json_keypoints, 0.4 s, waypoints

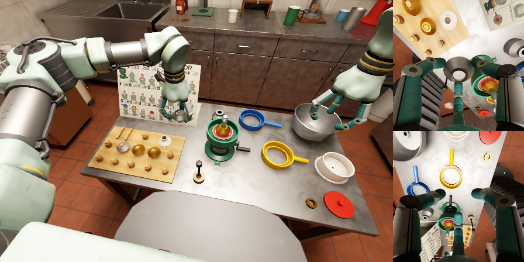R 503 -300 1070, 0 0 -100, -89 45 0, 54, tips 0 -35 147, 30 17 147, -30 17 146. L 517 158 984, 0 0 -100, 100 -5 0, 53, tips 0 35 147, 30 -17 147, -30 -17 147. Base. Head 11 50. Camera 102 14 1410, 63 12 -77, 19 -98 0
{"right": {"points": [502.9, -299.9, 1189.5, 536.0, -316.2, 1069.5, 470.3, -283.1, 1069.5], "thumb": [0.0, -34.6, 146.6], "index": [30.3, 17.3, 146.7], "middle": [-30.3, 17.3, 146.4]}, "left": {"points": [516.6, 158.0, 1103.7, 553.0, 156.4, 983.7, 480.3, 160.2, 983.7], "thumb": [0.0, 34.7, 146.6], "index": [29.6, -17.0, 146.6], "middle": [-29.8, -17.5, 146.5]}, "base": [0.0, 0.0, 0.000], "head": [0.187, 0.874]}

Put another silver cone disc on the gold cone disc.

{"right": {"points": [502.8, -300.7, 1189.3, 536.1, -317.1, 1069.3, 470.1, -283.9, 1069.2], "thumb": [0.0, -34.7, 146.6], "index": [30.4, 17.4, 146.6], "middle": [-30.4, 17.4, 146.3]}, "left": {"points": [545.8, -13.1, 1110.5, 574.9, -14.8, 990.6, 517.1, -11.7, 990.5], "thumb": [0.0, 29.1, 145.4], "index": [22.9, -13.0, 144.9], "middle": [-23.2, -13.4, 144.8]}, "base": [0.0, -0.1, 0.000]}
